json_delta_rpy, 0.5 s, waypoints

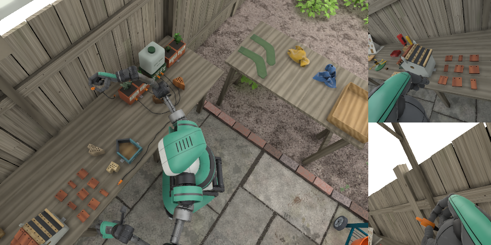R 581 -280 596, 61 73 -32, 79 -52 33, 0, tips 18 36 105, 18 58 109, 7 45 63, -10 43 56, -22 41 51. L 490 336 307, -1 -23 -97, -100 1 1, 96, tips 15 12 123, 21 -106 124, 4 -106 125, -13 -107 122, -28 -104 102. Base. Camera 227 402 1678, -9 -42 -91, -100 4 8

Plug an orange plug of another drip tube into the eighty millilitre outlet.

{"right": {"position": {"x": -86.0, "y": -1.6, "z": 65.5}, "rotation": {"roll": 7.2, "pitch": -1.8, "yaw": 0.8}, "thumb": {"thumb_x": 2.5, "thumb_y": 25.0, "thumb_z": -17.5}, "index": {"index_x": 8.0, "index_y": -28.0, "index_z": -26.0}, "middle": {"middle_x": 0.0, "middle_y": -0.4, "middle_z": 0.2}, "ring": {"ring_x": 0.2, "ring_y": -0.5, "ring_z": 0.0}, "little": {"little_x": 0.4, "little_y": 0.0, "little_z": 0.0}}, "left": {"position": {"x": -0.2, "y": 0.0, "z": 0.1}, "rotation": {"roll": 0.4, "pitch": -0.2, "yaw": 0.1}}, "base": {"forward": 0.1, "left": 0.0, "turn_left": 0.0}}
